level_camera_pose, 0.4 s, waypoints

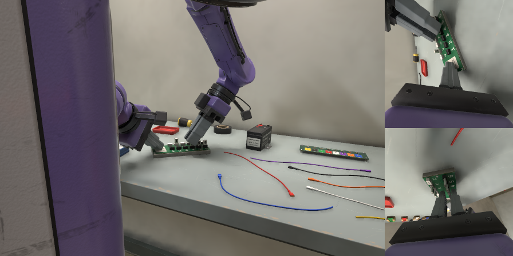R 1 197 666, -55 82 -15, 27 0 -96, 15. L -89 210 649, 40 64 66, -34 77 -55, 0. Camera 236, 0 25 97, 100 -1 0
R500549417445582485527500404015 L478552412540564566466577445000

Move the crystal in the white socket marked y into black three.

R501548417444582485526500403015 L478557412539567563465574443000
